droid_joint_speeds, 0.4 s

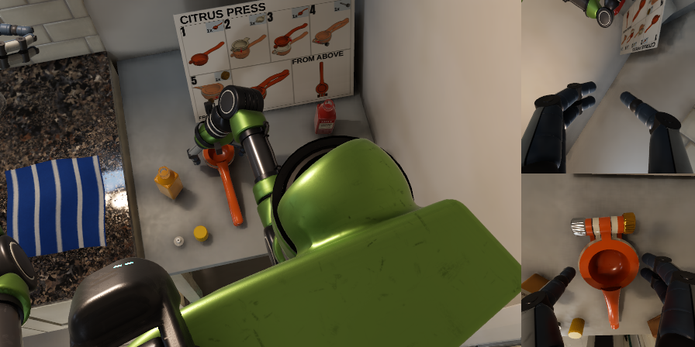R joints 20 3 82 39 -87 89, 474 -289 38, -4 0 -100, -36 -93 2, 94, tips 0 -56 145, 12 55 147, -12 54 147. L joints -7 45 77 50 -84 -127, 675 -71 515, -31 -91 -27, 88 -17 -45, 34, tips 0 26 145, 12 -25 146, -12 -25 146. Torso joints 819. Base. Camera 8 -57 1347, 26 -20 -94, -61 -79 0

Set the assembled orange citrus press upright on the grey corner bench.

[0.00, -0.04, 0.46, 0.01, -0.33, 0.27, 0.25, 0.000, 0.000, 0.000, 0.000, 0.000, 0.000, 0.000, 0.000, 0.000, 0.00, 0.00, 0.00, 0.00, 0.00, 0.00, 0.73, 0.000, 0.000, 0.000, 0.000, 0.000, 0.000, 0.000, 0.000, 0.000, 0.000, 0.000, 0.000, 0.000]
